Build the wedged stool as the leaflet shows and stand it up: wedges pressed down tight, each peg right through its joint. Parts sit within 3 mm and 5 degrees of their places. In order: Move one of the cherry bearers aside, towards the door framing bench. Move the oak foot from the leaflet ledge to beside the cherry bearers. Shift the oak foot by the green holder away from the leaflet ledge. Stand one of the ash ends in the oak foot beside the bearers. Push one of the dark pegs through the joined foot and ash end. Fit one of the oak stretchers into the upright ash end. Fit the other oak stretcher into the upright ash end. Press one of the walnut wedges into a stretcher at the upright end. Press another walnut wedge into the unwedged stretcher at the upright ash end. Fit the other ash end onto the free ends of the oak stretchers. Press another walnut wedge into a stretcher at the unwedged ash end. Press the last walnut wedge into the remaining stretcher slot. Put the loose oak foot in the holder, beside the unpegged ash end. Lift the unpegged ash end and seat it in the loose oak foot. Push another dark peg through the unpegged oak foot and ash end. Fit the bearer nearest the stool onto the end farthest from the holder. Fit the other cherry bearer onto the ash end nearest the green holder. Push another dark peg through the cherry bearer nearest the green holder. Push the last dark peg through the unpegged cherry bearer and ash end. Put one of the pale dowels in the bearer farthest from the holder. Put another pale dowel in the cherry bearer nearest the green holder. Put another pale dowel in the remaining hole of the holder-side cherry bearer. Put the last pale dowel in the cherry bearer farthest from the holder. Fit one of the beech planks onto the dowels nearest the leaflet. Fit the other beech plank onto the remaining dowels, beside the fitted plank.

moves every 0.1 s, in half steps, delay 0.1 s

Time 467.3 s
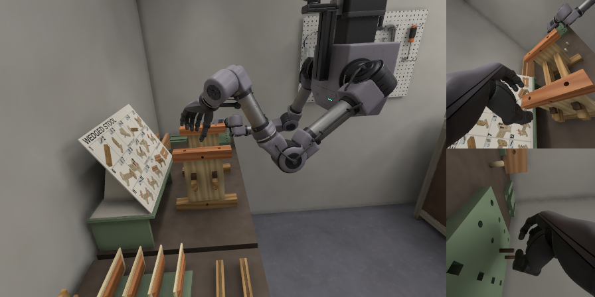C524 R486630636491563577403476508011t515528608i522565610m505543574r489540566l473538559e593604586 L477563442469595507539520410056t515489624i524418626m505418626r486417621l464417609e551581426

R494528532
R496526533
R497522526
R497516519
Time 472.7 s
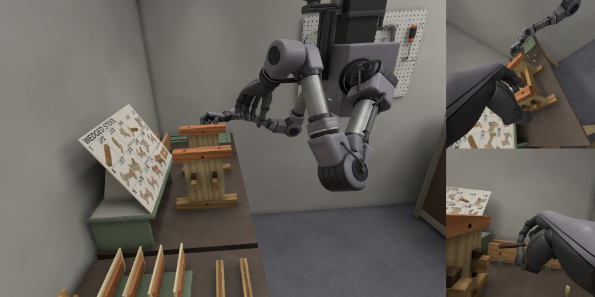C524 R471595552440557444424438519000t515535608i522554609m505545562r488543555l472540550e595609573 L524550432475597496528503404056t515489624i524418626m505418626r486417621l464417609e572571380

R498470443478488508500
R492488457488492505500
R489502473495496503500
R492504488
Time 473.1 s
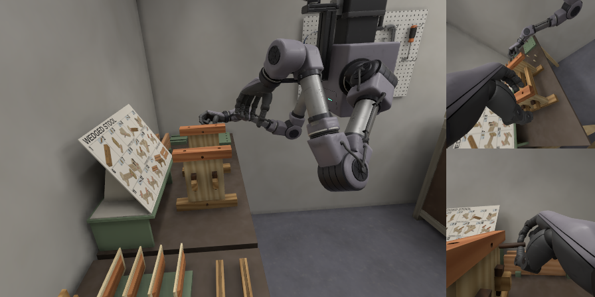C524 R469591543441548434425437521000t515535608i522554609m505545562r488543555l472540550e593610567 L524550432475597496528503404056t515489624i524418626m505418626r486417621l464417609e572571380

hold
hold
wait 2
R500500500498500499500
R500500497
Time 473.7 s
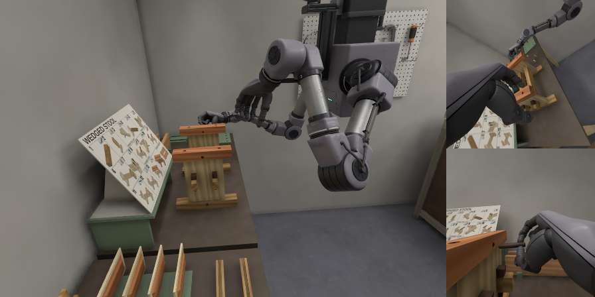C524 R469591542442547434425437521000t515535608i522554609m505545562r488543555l472540550e592610566 L524550432475597496528503404056t515489624i524418626m505418626r486417621l464417609e573571380

R498500496497500497500
R500500494497500495500
R501500493498500493500
R501500493498500493500
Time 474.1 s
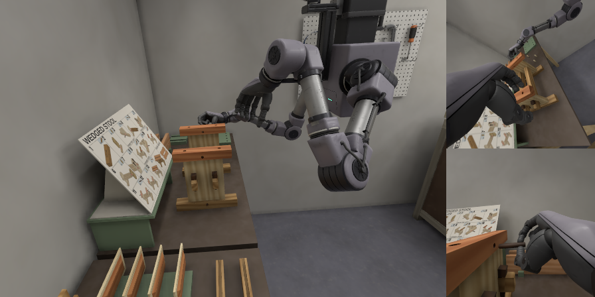C524 R469591541443548433423440522000t515535608i522554609m505545562r488543555l472540550e592610564 L524550432475597496528503404056t515489624i524418626m505418626r486417621l464417609e573571380

R498500493497500495500
R500500494
R500500497498500499500
R500500497
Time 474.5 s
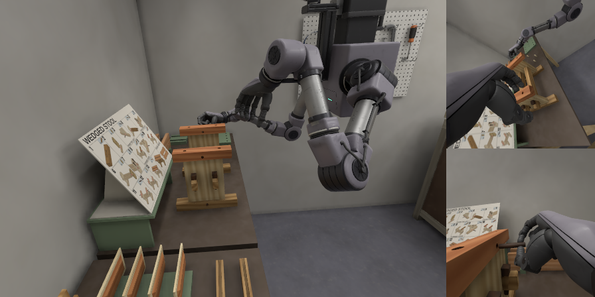C524 R469591540444548432422443523000t515535608i522554609m505545562r488543555l472540550e591610563 L524550432475597496528503404056t515489624i524418626m505418626r486417621l464417609e573571380

R500498497
R501498493
R501500493
R501500493
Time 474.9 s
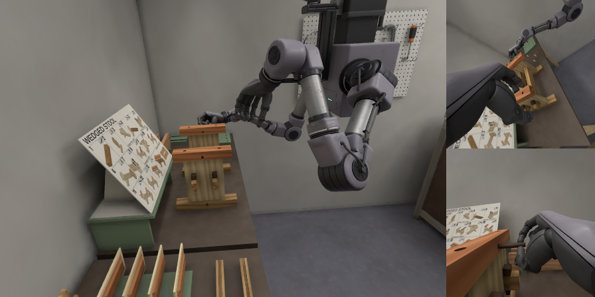C524 R469591539445548432421443524000t515535608i522554609m505545562r488543555l472540550e591610561 L524550432475597496528503404056t515489624i524418626m505418626r486417621l464417609e573571380

R501500493
hold
hold
hold
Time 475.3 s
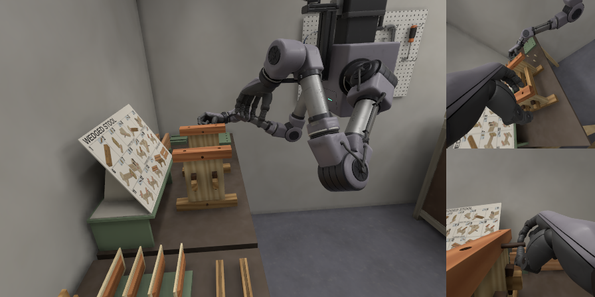C524 R469591537445548432421443524000t515535608i522554609m505545562r488543555l472540550e591611560 L524550432475597496528503404056t515489624i524418626m505418626r486417621l464417609e573571380

hold
R500500497
R501500493501500498500
R501500490
R501500490
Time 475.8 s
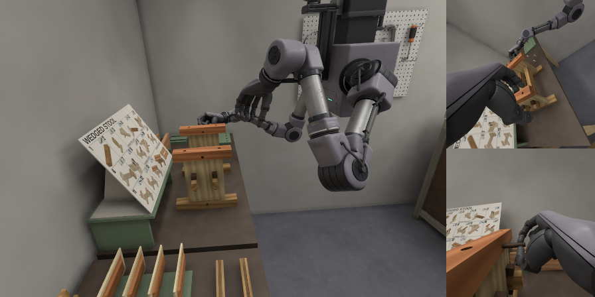C524 R469591536445549432421443523000t515535608i522554609m505545562r488543555l472540550e591611558 L524550432475597496528503404056t515489624i524418626m505418626r486417621l464417609e573571380

R501500490
R502500491
R502500491
R501500490
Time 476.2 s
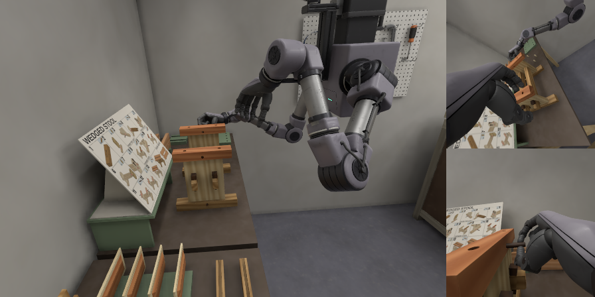C524 R469591534445549432421443523000t515535608i522554609m505545562r488543555l472540550e591611555 L524550432475597496528503404056t515489624i524418626m505418626r486417621l464417609e572571380

R501500490
R501500490
R501500493501500498500
R501500493
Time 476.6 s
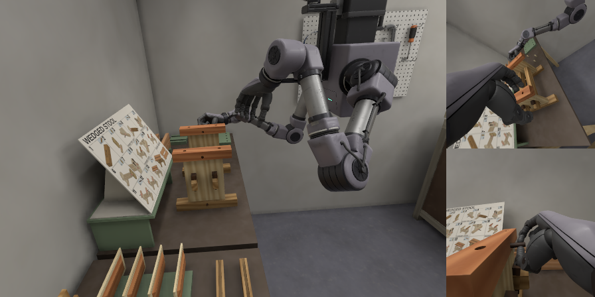C524 R470591532445549433421443523000t515535608i522554609m505545562r488543555l472540550e591611553 L524550432475597496528503404056t515489624i524418626m505418626r486417621l464417609e572571380

hold
hold
hold
Rt501503499i500496498
Rt500501499i500499499
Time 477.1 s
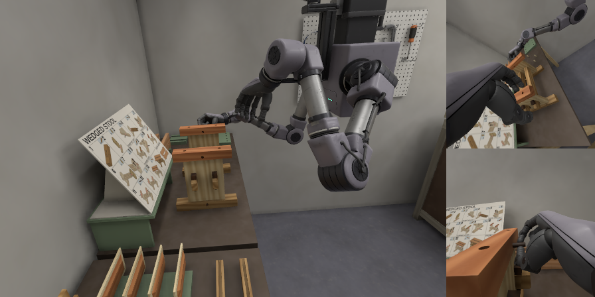C524 R470591532445550433421444523000t515535608i522555609m505545562r488543555l472540550e591611552 L524550432475597496528503404056t515489624i524418626m505418626r486417621l464417609e573571380

Rt500499500i500501500
hold
Rt500499500i500501500
Rt500499500i500501500
Rt500497500i500503500
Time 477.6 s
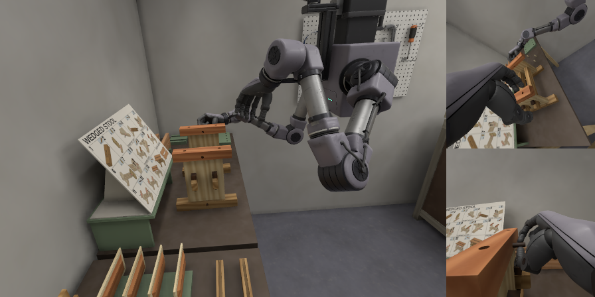C524 R470591532445550433421444523002t515533608i522556610m505545562r488543555l472540550e591611552 L524550432475597496528503404056t515489624i524418626m505418626r486417621l464417609e573571380

Rt501495500i501506500m500499503r500499503l500499502
Rt501496500m500498507r500497506l501498505
Rt500499500m500498507r500497507l501498506
Rt500501500m500499507r500499506l500498505
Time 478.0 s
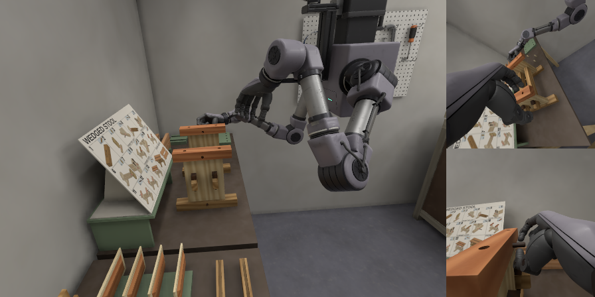C524 R470591532445550433421444523008t516529608i522562610m505544567r488541560l473539554e591611552 L524550432475597496528503404056t515489624i524418626m505418626r486417621l464417609e573571380

Rm500500505r500500504l500499504
Rr500500503
hold
Rm500500501
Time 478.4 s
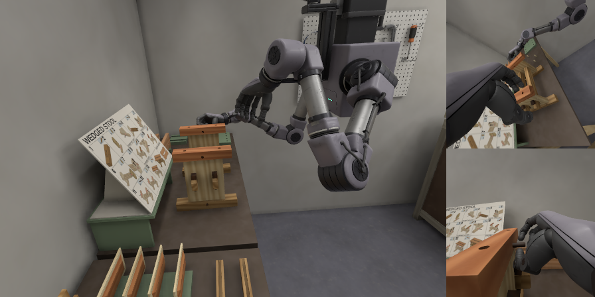C524 R470591532445550433421444523007t515530608i522562610m505543573r489540566l473537559e591611552 L524550432475597496528503404056t515489624i524418626m505418626r486417621l464417609e573571380

R499500502
R498500509
R500500518
R506508521
R514514517
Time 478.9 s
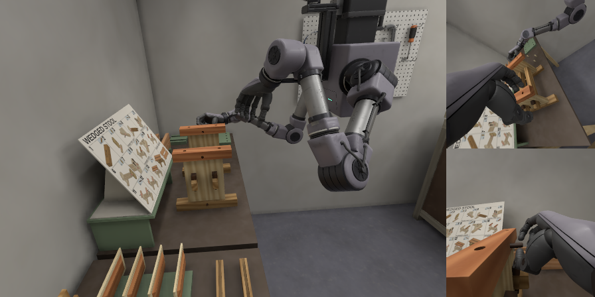C524 R470591534445550433421444523007t515530608i522562610m505543574r489540566l473537559e591611556 L524550432475597496528503404056t515489624i524418626m505418626r486417621l464417609e573571380

R515514504
R511510493
R504504485
R503500484
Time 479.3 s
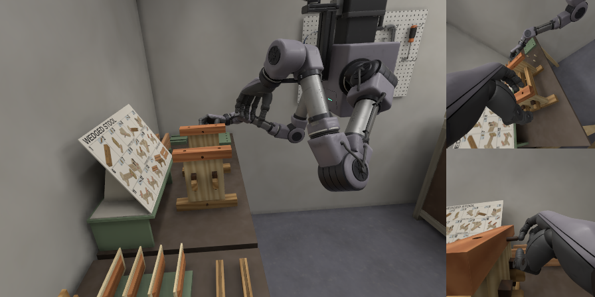C524 R472594535445550433421444523007t515530608i522562610m505543574r489540566l473537559e594612555 L524550432475597496528503404056t515489624i524418626m505418626r486417621l464417609e573571380

R501498483
R501500483
R500500487
R501500493
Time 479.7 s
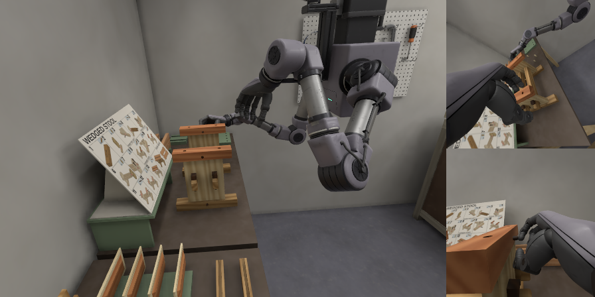C524 R473594531445550433421444523007t515530608i522562610m505543574r489540566l473537559e594612551 L524550432475597496528503404056t515489624i524418626m505418626r486417621l464417609e572571380

R500500503
R500500513
R499500520
R498500522
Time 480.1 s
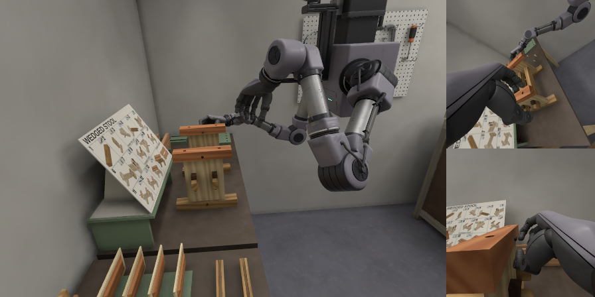C524 R473594532445550433421444523007t515530608i522562610m505543574r489540566l473537559e594612554 L524550432475597496528503404056t515489624i524418626m505418626r486417621l464417609e573571380

R498500514
hold
hold
R499504507503502500500t500498500i500502500
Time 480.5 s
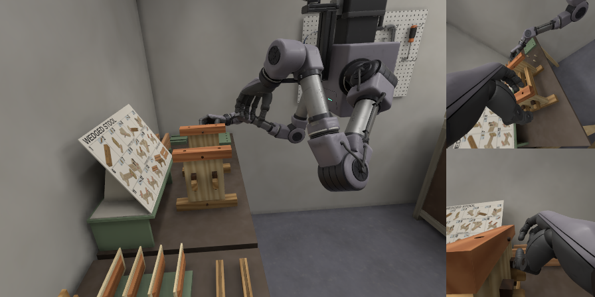C524 R472594535445550433421444523007t515530608i522562610m505543574r489540566l473537559e594612556 L524550432475597496528503404056t515489624i524418626m505418626r486417621l464417609e573571380

R496508520504504498500
R494524539511506496500
R489540553519510493500
R489554563526512488500
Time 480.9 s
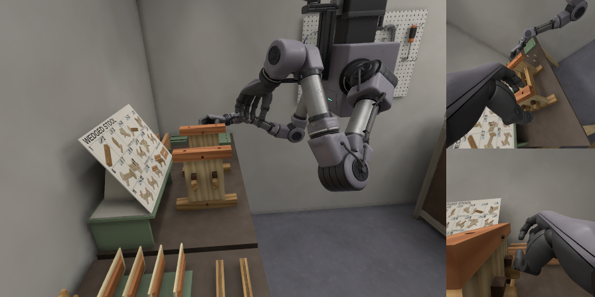C524 R471598541444555438420444522010t515528608i522564610m505543574r489540566l473537559e594611562 L524550432475597496528503404056t515489624i524418626m505418626r486417621l464417609e573571380

R488560568530514486500
R491560573532516487500
R492556574532516487500
R495552577533516486500
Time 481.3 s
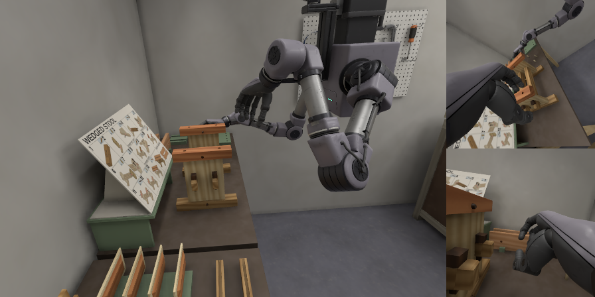C524 R469611557445572458417447519010t515528608i522564610m505543574r489540566l473537559e594610568 L524550432475597496528503404056t515489624i524418626m505418626r486417621l464417609e573571380

R499550580534516487500
R501546579534516487500
R504542579534516487500
R507536582534516487500
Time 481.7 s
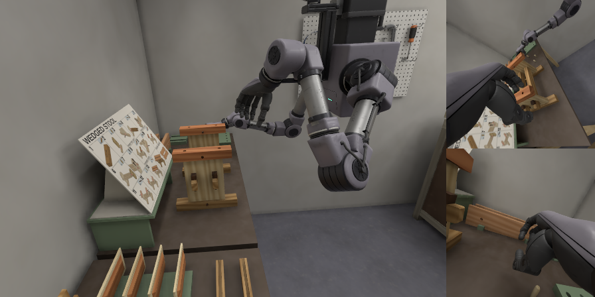C524 R469622576449585484414452516010t515528608i522564610m505543574r489540566l473537559e594609573 L524550432475597496528503404056t515489624i524418626m505418626r486417621l464417609e573571380

R509532583533514489500
R512528583534514487500
R512524583534514487500
R513520581534512487500
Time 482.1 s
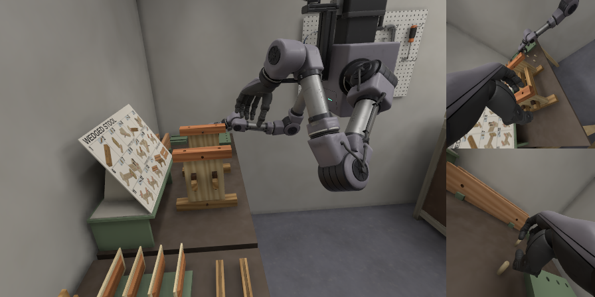C524 R472629595458590511411456513010t515528608i522564610m505543574r489540566l473537559e593607579 L524550432475597496528503404056t515489624i524418626m505418626r486417621l464417609e573571380

R516516581534512487500
R518512581534512487500
R520508582536512488500
R520504579536512488500
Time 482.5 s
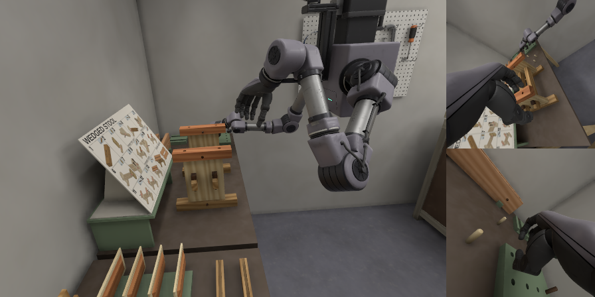C524 R476632615469587537408462511010t515528608i522564610m505543574r489540566l473537559e593605584 L524550432475597496528503404056t515489624i524418626m505418626r486417621l464417609e573571380

R520502576534512487500
R521496575534510487500
R522492573533510489500
R523492572533510489500
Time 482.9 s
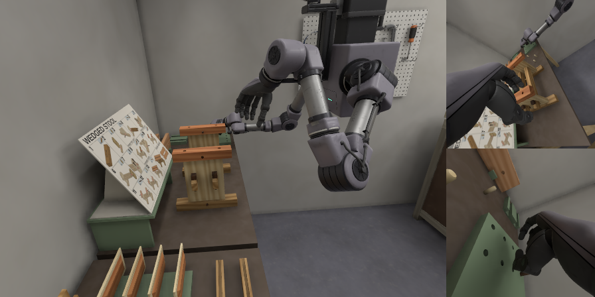C524 R481632633480577561406469509010t515528608i522564610m505543574r489540566l473537559e593602589 L524550432475597496528503404056t515489624i524418626m505418626r486417621l464417609e573571380

R520490564532508487500
R516490547523506491500
R510494532515504494500
R505498512
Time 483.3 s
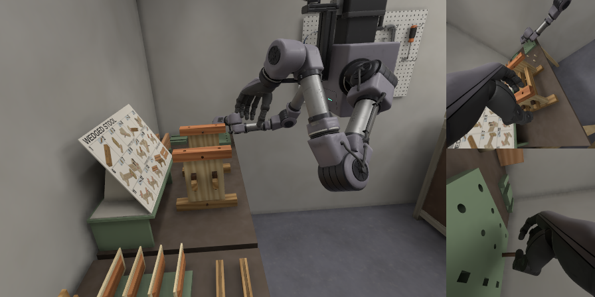C524 R485629646489564576404474509010t515528608i522564610m505543574r489540566l473537559e593601592 L524550432475597496528503404056t515489624i524418626m505418626r486417621l464417609e573571380

R500498503503500500500
hold
hold
R498506506
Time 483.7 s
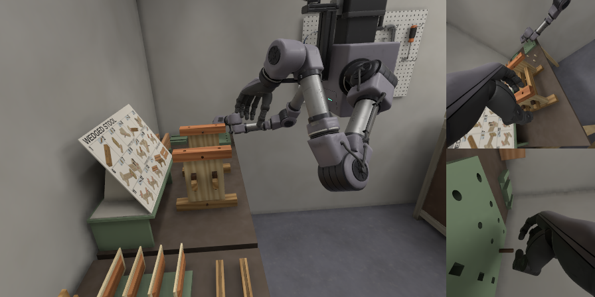C524 R485629647490563577404474508010t515528608i522564610m505543574r489540566l473537559e593600592 L524550432475597496528503404056t515489624i524418626m505418626r486417621l464417609e573571380

R496512515500500497500
R497520526
R496526533
R496526533
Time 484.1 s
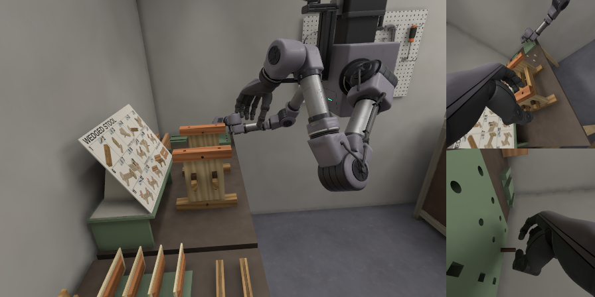C524 R485632651491563577403476509010t515528608i522564610m505543574r489540566l473537559e590599593 L524550432475597496528503404056t515489624i524418626m505418626r486417621l464417609e572571380

R495520525
R497514516
R500510513
R499506507
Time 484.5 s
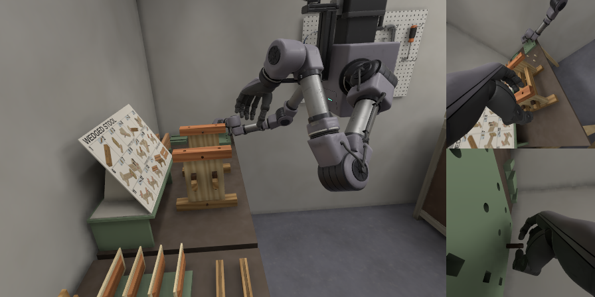C524 R484636656491563577403476508010t515528608i522564610m505543574r489540566l473537559e588598594 L524550432475597496528503404056t515489624i524418626m505418626r486417621l464417609e573571380

hold
hold
hold
Rt500503500i500498500
Rt500506500i499495500
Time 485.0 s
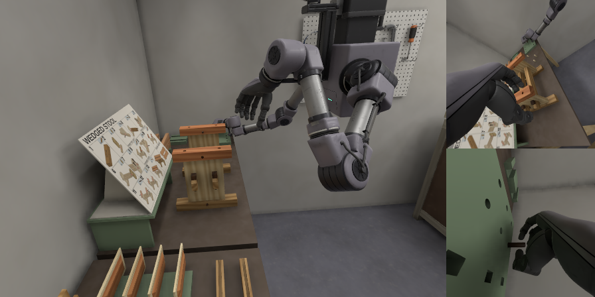C524 R484637657491563577403476508009t515529608i522564610m505543574r489540566l473537559e587598594 L524550432475597496528503404056t515489624i524418626m505418626r486417621l464417609e573571380

hold
Ri499495500
Ri499495500
Rt500501500i499495500
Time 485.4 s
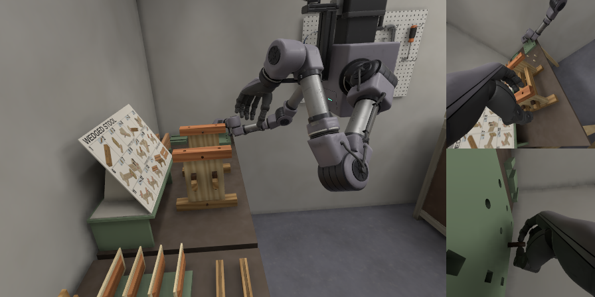C524 R484637657491563577403476508001t515534608i522557610m505543574r489540566l473537559e587598594 L524550432475597496528503404056t515489624i524418626m505418626r486417621l464417609e573571380

Rt500502500i499494499
Rt500500499i500499499
Rt501503498i500497497m500500498r500500498l500501499
Rt501505497i500497497m500500497r500500497l500500497
